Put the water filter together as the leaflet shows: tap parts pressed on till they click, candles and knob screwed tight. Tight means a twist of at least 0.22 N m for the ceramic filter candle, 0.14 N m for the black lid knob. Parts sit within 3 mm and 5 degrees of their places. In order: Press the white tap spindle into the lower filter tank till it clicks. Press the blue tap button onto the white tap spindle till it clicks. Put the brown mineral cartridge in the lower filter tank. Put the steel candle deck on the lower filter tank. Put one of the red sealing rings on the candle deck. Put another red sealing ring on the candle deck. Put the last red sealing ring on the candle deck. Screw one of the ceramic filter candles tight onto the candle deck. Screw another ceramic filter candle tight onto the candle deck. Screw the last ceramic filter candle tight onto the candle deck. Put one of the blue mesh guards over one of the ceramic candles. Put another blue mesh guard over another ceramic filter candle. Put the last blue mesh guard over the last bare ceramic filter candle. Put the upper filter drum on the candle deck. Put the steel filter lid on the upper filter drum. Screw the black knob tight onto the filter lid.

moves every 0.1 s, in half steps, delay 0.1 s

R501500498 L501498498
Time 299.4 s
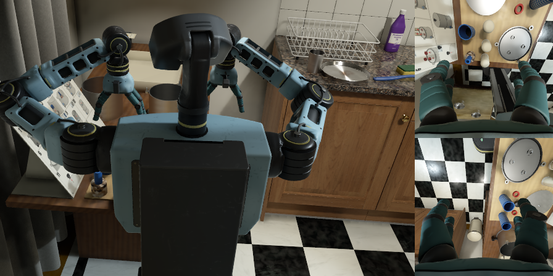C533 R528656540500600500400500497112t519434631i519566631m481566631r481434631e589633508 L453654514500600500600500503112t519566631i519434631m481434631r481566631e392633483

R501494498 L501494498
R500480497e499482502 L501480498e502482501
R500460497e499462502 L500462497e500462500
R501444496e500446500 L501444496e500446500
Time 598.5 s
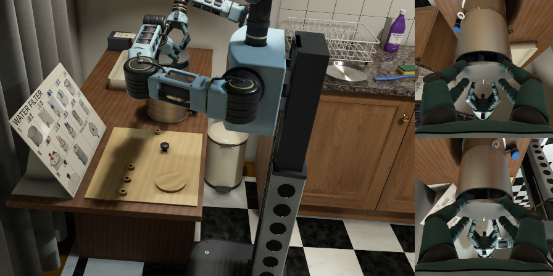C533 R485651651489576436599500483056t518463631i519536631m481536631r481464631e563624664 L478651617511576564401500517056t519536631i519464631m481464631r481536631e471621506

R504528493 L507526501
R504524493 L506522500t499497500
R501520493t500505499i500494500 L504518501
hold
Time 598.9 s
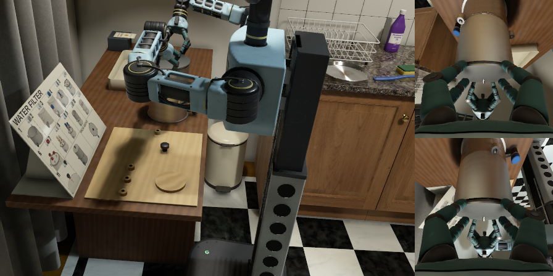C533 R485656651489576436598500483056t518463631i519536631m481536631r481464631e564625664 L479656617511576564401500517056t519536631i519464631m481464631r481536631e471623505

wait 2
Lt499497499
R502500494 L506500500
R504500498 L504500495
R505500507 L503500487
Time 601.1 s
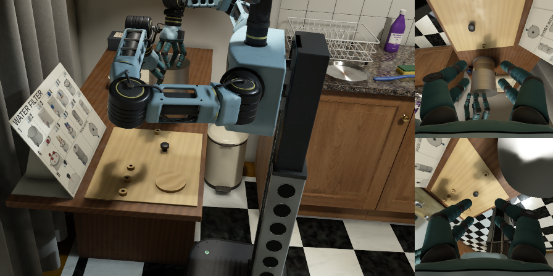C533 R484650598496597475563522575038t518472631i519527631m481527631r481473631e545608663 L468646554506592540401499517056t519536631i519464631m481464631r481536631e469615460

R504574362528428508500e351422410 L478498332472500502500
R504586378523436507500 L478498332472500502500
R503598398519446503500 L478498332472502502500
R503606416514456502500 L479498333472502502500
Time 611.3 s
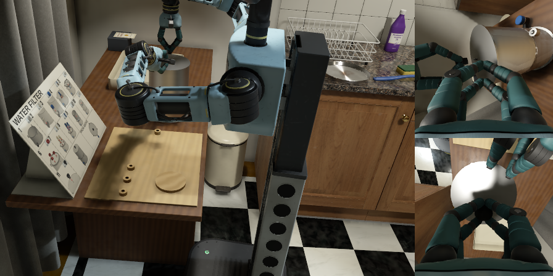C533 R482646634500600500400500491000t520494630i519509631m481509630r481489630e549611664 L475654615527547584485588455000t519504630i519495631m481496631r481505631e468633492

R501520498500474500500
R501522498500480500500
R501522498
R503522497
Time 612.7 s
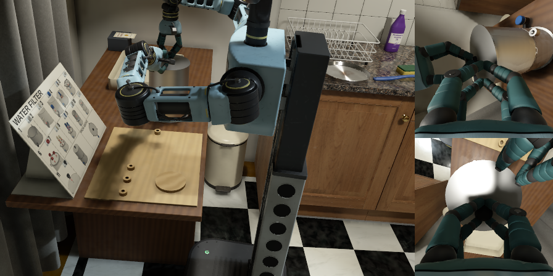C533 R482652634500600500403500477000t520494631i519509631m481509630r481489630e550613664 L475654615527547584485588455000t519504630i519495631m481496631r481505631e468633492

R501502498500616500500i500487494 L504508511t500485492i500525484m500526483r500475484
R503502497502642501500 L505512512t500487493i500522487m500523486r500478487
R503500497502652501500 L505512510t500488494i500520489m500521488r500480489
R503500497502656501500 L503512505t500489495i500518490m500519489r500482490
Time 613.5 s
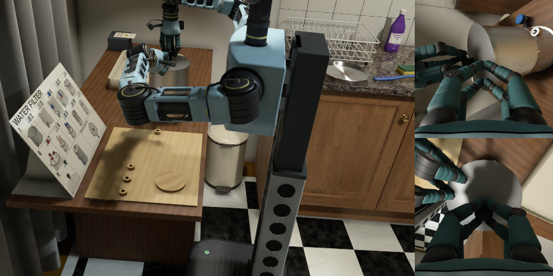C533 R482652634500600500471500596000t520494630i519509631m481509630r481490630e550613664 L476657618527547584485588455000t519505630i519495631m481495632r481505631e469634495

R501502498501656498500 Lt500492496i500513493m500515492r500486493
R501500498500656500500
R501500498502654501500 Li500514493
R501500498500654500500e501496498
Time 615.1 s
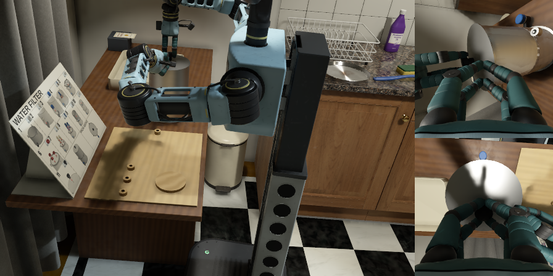C533 R482653634500600500490500401000t520494630i519509631m481509630r481490630e550612664 L476657617527547584485588455000t519505630i519494631m481494632r481505631e469635495

R501502498500628500500t499505497i500490495m500491496r500509496
R501502498500582500500t499497500i500499498m500500499r500501499
Rt499487501i500510500m500510501r500492501
Rt499484501i500513501m500513501r500489501
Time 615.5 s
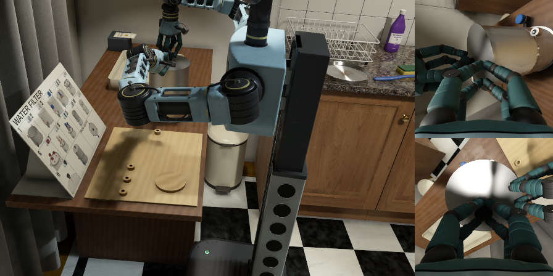C533 R482653634501600500433501426000t520493630i519509630m481509630r481489630e550613664 L476657617527547584485588455000t519505630i519494631m481494632r481505631e469635495

R501500498t499484501i500515501m500514501r500487501
R500498497500500500500t499492501i500514502m500515502r500491501
Rt499498500i500507501m500507501r500497500
Ri500501500m500501500
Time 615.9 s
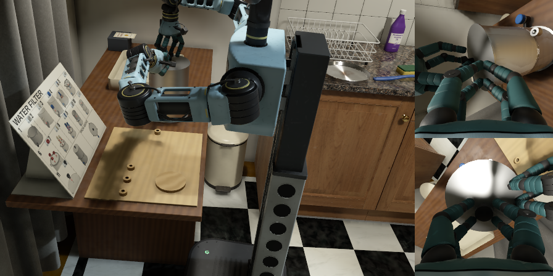C533 R482653634501600500429501430031t519476631i519523631m481523631r481477631e550613664 L476657617527547584485588455000t519505630i519494631m481494632r481505631e469635495

R503498497500474500500t500501500i500498500m500498500
R503500497500428500500t500501500
R503500497500386500500
R501500498500362500500
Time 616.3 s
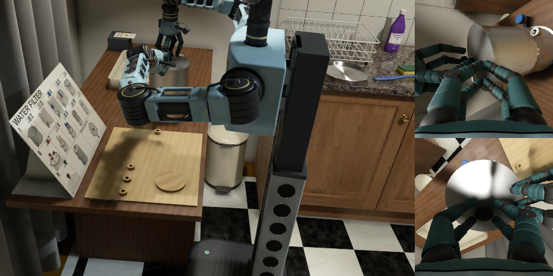C533 R482653634501600500446501416029t519478631i519523631m481523631r481477631e550613664 L476657617527547584485588455000t519505630i519494631m481494632r481505631e469635495

R501498498500354500500
R501498498500350500500e498496499
R501498498500350500500
R501498498500350500500
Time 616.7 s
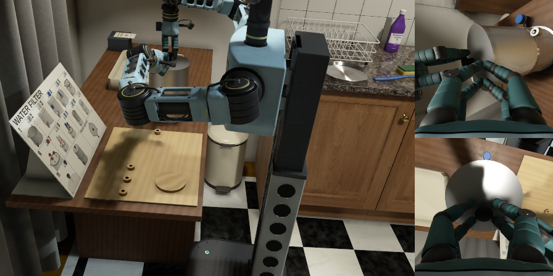C533 R482653634501600500525500403028t519478631i519522631m481522631r481477631e550613664 L476657617527547584485588455000t519505630i519494631m481494632r481505631e469635495

R501498498500350500500
R501498498500350500500
R503498497500348500500
R503498497500348500500e501494498
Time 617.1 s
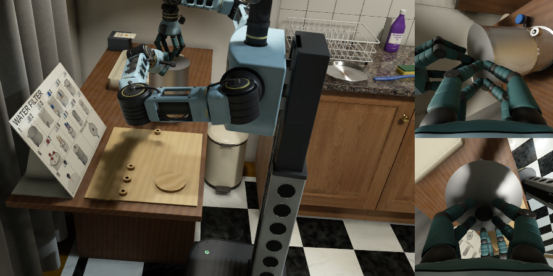C533 R482653635501600500590499456028t519478631i519522631m481522631r481477631e550613664 L476657617527547584485588455000t519505630i519494631m481494632r481505631e469635495

R503500497500350500500
R501498498499350502500
R501498498500350500500
R501498498500350500500
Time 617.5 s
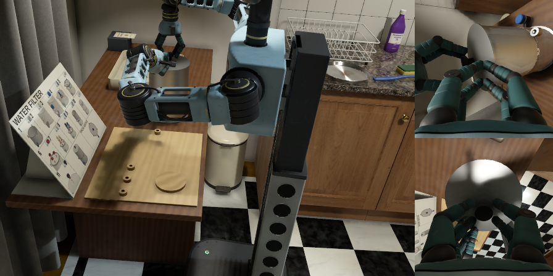C533 R482653634501600500592499539028t519478631i519522631m481522631r481477631e550613664 L476657617527547584485588455000t519505630i519494631m481494632r481505631e469635495

R501500498500350500500
R501500498500350500500
R501498498500350500500
R501498498500348500500
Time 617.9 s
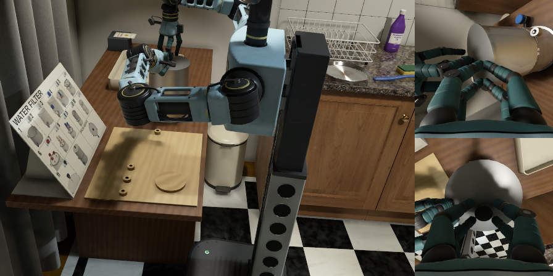C533 R482653634501600500530499595028t519478631i519522631m481522631r481477631e550613664 L476657617527547584485588455000t519505630i519494631m481494632r481505631e469635495

R503498497498348499500e498496499
R501498498498350499500
R501498498498376499500t500505500i500495500m500495500r500505500
R501500498500422500500
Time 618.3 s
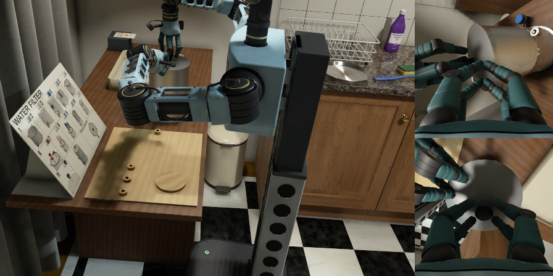C533 R482653634501600500448500585028t519478631i519522631m481522631r481478631e550613664 L476657617527547584485588455000t519505630i519494631m481494632r481505631e469635495

Rt500505500i500495500m500495500
R501500498499488502500t500505500i500495500m500495500r500505500
Rt500505500i500495500m500495500r500505500
Rt500505500i500495500m500495500
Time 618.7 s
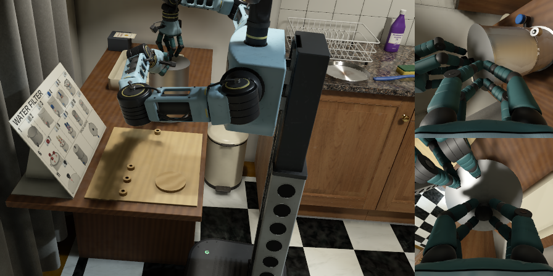C533 R482653634501600500429500570015t519485631i519516631m481516631r481483631e550613664 L476657617527547584485588455000t519505630i519494631m481494632r481505631e469635495

R503498497t500505500i500495500m500495500r500505500
Rt500500499i500497500m500495500r500505500
Rt500502499i500498499m500498499r500501499
Rt500505498i500492497m500493497r500505498
Rt500508497i500489495m500490495r500508496
Ri500490496
Rt500506498r500508497
Rm500492497
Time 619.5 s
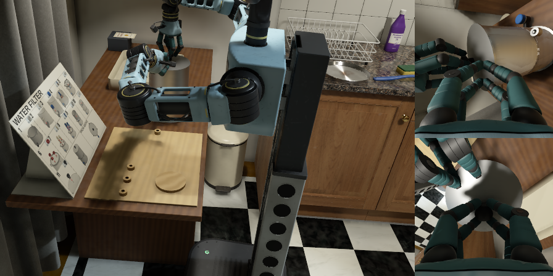C533 R482653634500600500429501570007t519488631i519512631m481512631r481488631e550613664 L476657617527547584485588455000t519505630i519494631m481494632r481505631e469635495

R501498498500508500500
R501498498501546498500
R501498498501590498500
R501498498500624500500 L503504497
R501498498502638501500t499506497i500491496m500490496r500509496
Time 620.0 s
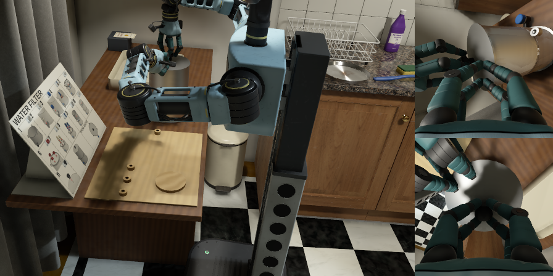C533 R482653634501600500445501583006t519489631i519511631m481512631r481488630e550613664 L476657617527547584485588455000t519505630i519494631m481494632r481505631e469635495

R503498497502644501500i500490496m500489496r500510496e501496498
R503498497503646500500t500508497i500488495m500488495r500511495
R501498498500646500500
R501498498500644500500i500489495
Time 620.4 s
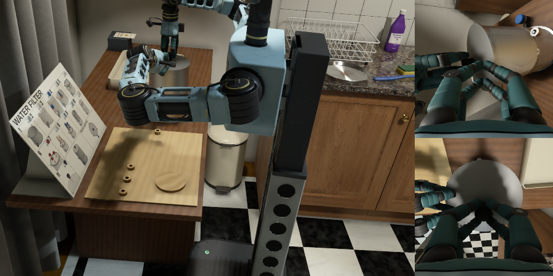C533 R482653634501600500521500598005t519490630i519510630m481511631r481488630e550613664 L476657617527547584485588455000t519505630i519494631m481494632r481504631e469635495

R501498498500644500500i500489495
R501498498500644500500
R501498498503646500500
R501498498503646500500e498492499
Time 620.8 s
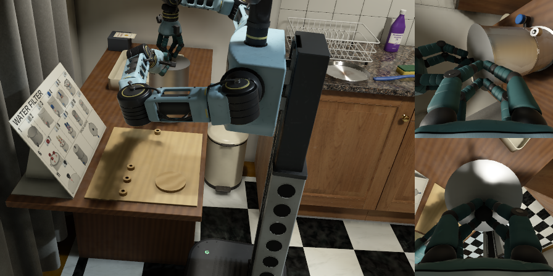C533 R482653634501600500586500551003t520491630i519510630m481511631r481488630e550614664 L476657617527547584485588455000t519505630i519494631m481494632r481504631e469635495

R501498498501646498500
R501498498500646500500
R501498498500646500500
R501498498500644500500
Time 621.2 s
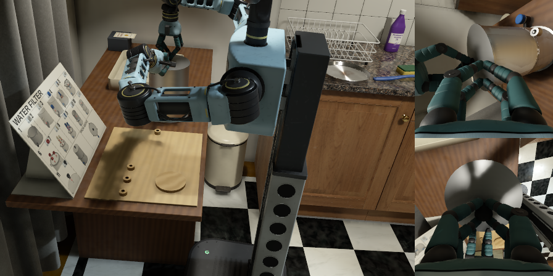C533 R482653634501600500595499470003t520491630i519510630m481511631r481488630e550613664 L476657617527547584485588455000t519505630i519494631m481494632r481504631e469635495

R501498498500644500500
R501498498500644500500
R501498498501646498500
R501498498501646498500e498494499
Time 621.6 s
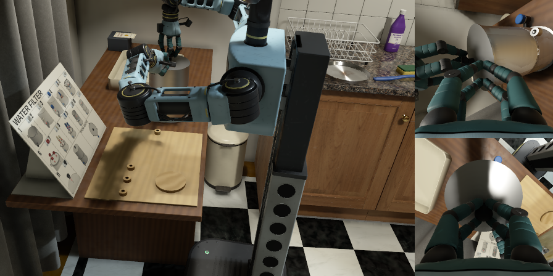C533 R482653634501600500543499410003t520491630i519510630m481511631r481489630e550613664 L476657617527547584485588455000t519505630i519494631m481494632r481504631e469635495

R501498498501646498500
R501498498502638501500r500511496
R501498498500600500500t499501499i500494497m500493497r500506498 Lm500516492
Rt499493501i500504500m500503500r500497500
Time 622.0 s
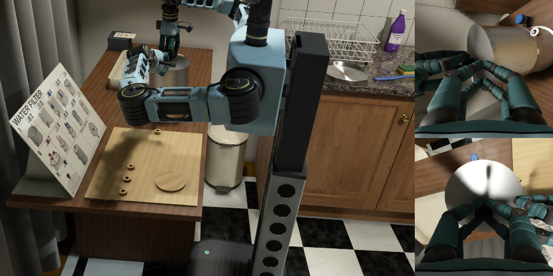C533 R482653634501600500463500407003t520491630i519510630m481511630r481489630e550613664 L476657617527547584485588455000t519505630i519494631m481494632r481504631e469635495

R501498498500520500500t499488501i500511501m500510501r500490501
Rt499488501i500512501m500511501r500489501
Rt499490501i500511501m500510501r500490501
Rt500496500i500505500m500505500r500496500
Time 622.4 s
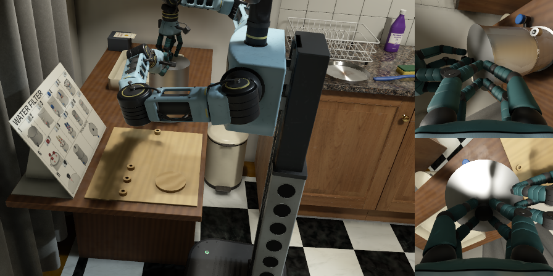C533 R482653634501600500442500419021t519481631i519518631m481518631r481482631e550613664 L476657617527547584485588455000t519505630i519494631m481494632r481504631e469635495

R503498497t500499500i500501500m500501500
R503498497500492500500t500501500
R503498497500452500500
R501500498500406500500
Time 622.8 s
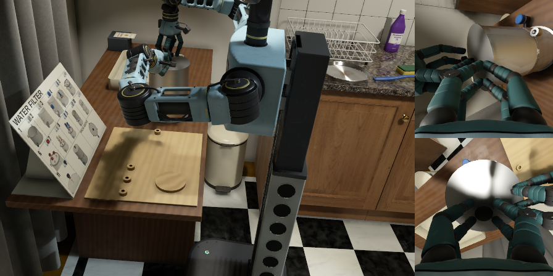C533 R482653634501600500443500418030t518477631i519523631m481522631r481478631e550613664 L476657617527547584485588455000t519505630i519494631m481494632r481504631e469635495

R501500498500372500500
R501498498500356500500
R501498498500352500500e501494498
R501498498500350500500
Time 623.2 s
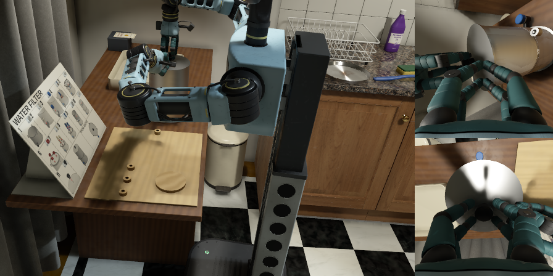C533 R482653634501600500500500400029t518478631i519522631m481522631r481478631e550613664 L476657617527547584485588455000t519505630i519494631m481494632r481504631e469635495

R501498498500350500500
R503498497500350500500
R503500497500350500500
R501500498500348500500
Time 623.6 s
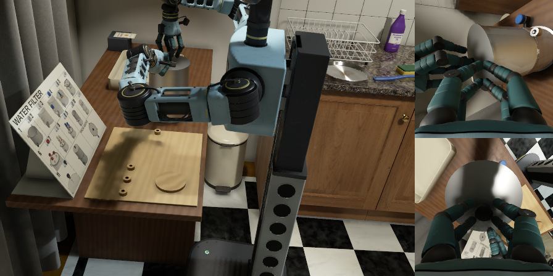C533 R482653634501600500576499435029t518478631i519522631m481522631r481478631e550613664 L476657617527547584485588455000t519505630i519494631m481494632r481504631e469635495

R501500498500348500500
R501498498500350500500
R503498497500350500500
R501498498499350502500e501496498
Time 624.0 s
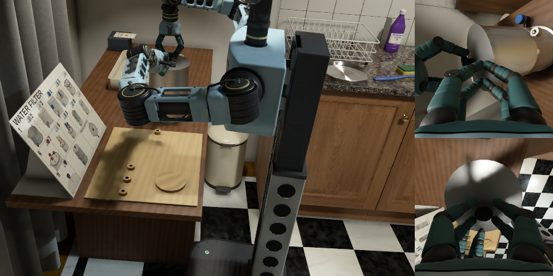C533 R482653634501600500599499515029t518478631i519522631m481522631r481478631e550613664 L476657617527547584485588455000t519505630i519494631m481494632r481504631e469635495

R501500498499350502500
R501498498499350502500
R503500497500350500500
R501498498500350500500
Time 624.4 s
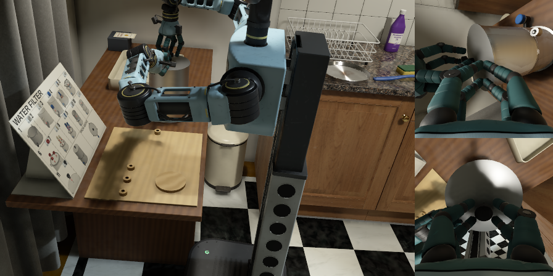C533 R482653634501600500553500584029t518478631i519522631m481522631r481478631e550613664 L476657617527547584485588455000t519505630i519494631m481494632r481504631e469635495

R501498498500348500500
R501498498500348500500
R501500498500350500500
R501500498500358500500t500506500i500494500m500494500r500505500e501496498
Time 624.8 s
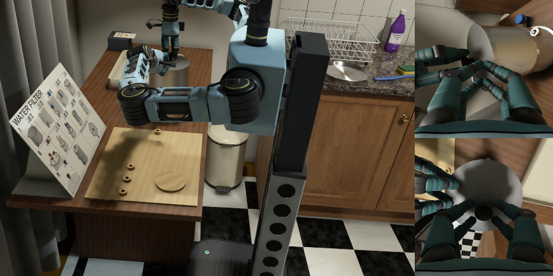C533 R482653634501600500470500596029t518478631i519522631m481522631r481478631e550614664 L476657617527547584485588455000t519505630i519494631m481494632r481504631e469635495

R501498498500398500500
R501498498500442500500t500506500m500494500
Rt500506500i500494500m500494500r500505500
Rt500506500i500495500m500494500r500504500
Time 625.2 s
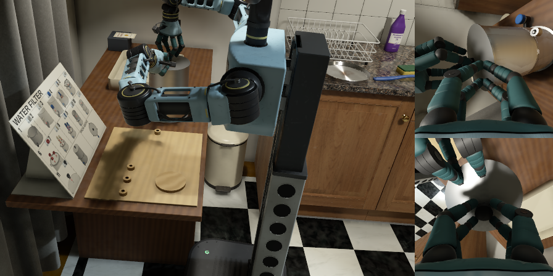C533 R482653635500600500419500559018t518483631i519517631m481517631r481482631e550613664 L476657617527547584485588455000t519505630i519494631m481494632r481504631e469635495

Rt500506500i500494500m500494500r500504500
Rt500500499i500499499m500494499r500505500
Ri500500499m500499499
Rr500505500
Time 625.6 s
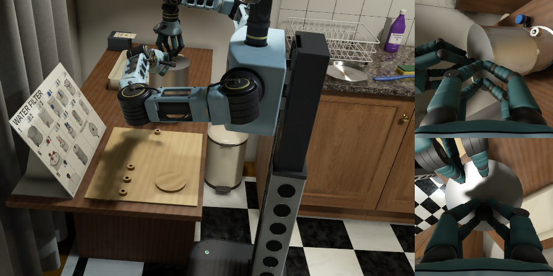C533 R482653635501600500417500556012t518486632i519514632m481512632r481486631e550613664 L476657617527547584485588455000t519505630i519494631m481494632r481504631e469635495

Rt500505499i500495499m500495498r500502499
Rt500508498i500490497m500489496r500506497
Rt500511497i500485495m500484494r500511495
Rt500507497i500490496m500490496r500507496
hold
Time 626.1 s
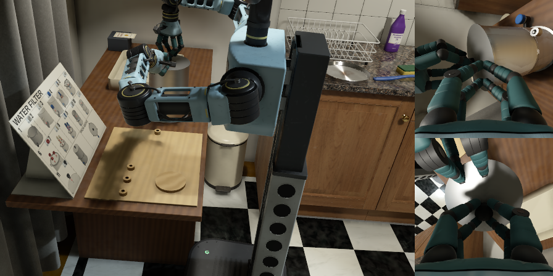C533 R482653635501600500417500556009t519487631i519513631m481510631r481489630e550613664 L476657617527547584485588455000t519505630i519494631m481494632r481504631e469635495

Rr500506498
R501498496500526500500
R501498496500570500500
R501498496500610500500
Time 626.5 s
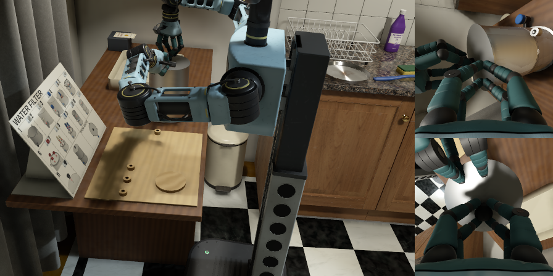C533 R482653635501600500418500557009t519487631i519512631m481509631r481489630e550613664 L476657617527547584485588455000t519505630i519494631m481494632r481504631e469635495

R503498497500632500500
R501498498500642500500t500508497i500489496m500491496r500508497
R501498498500644500500t500509497i500488495m500489495r500509496
R501498498502646501500i500487495
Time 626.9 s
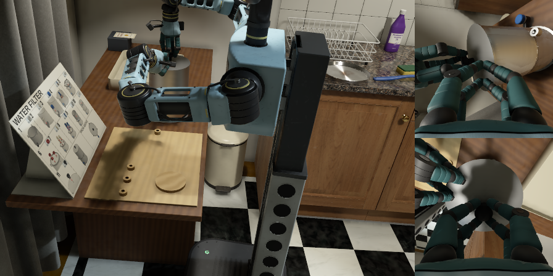C533 R482653634501600500463500593009t519487631i519512631m481509631r481490630e550613664 L476657617527547584485588455000t519505630i519494631m481494632r481504631e469635495

R501498498502646501500m500488495r500510496e501494498
R500498497502646501500
R500498497500644500500
R503498497500644500500
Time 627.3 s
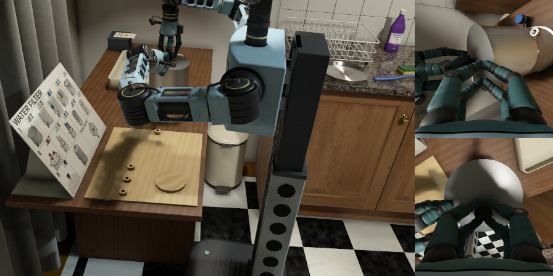C533 R482653635500600500553500585007t519489631i519511631m481508631r481490630e550613664 L476657617527547584485588455000t519505630i519494631m481494632r481504631e469635495

R503498497500644500500
R501498498501646498500
R501498498501646498500
R501498498500646500500
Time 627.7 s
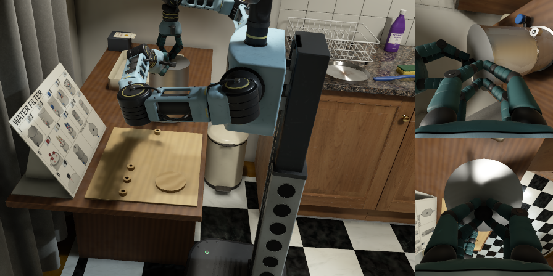C533 R482653634500600500598500519007t519489631i519511631m481508631r481490630e550613664 L476657617527547584485588455000t519505630i519494631m481494632r481504631e469635495

R501498498500646500500
R503498500500646500500e501496498
R503498500500646500500
R501498498501644498500
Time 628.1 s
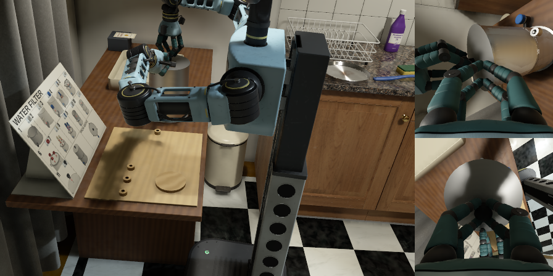C533 R482653634501600500580499440006t519489631i519511631m481508631r481490630e550613664 L476657617527547584485588455000t519505630i519494631m481494632r481504631e469635495

R501498498501644498500
R501498498501644498500
R501498498500646500500
R504498498500620500500t499506497i500490495m500490495r500507496
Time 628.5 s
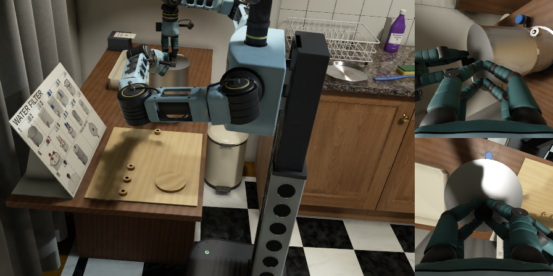C533 R482653634501600500510500401006t520489631i519511631m481508631r481490630e550613664 L476658617527547584485588455000t519504630i519494631m481494632r481504631e469635495

R504498498500576500500t499500499i500498498m500500498r500500499
R503498497500536500500t499492500i500507500m500510500r500491500
R501498498t499490500i500510500m500513500r500488501
Rt499490501i500511501m500514501r500487502
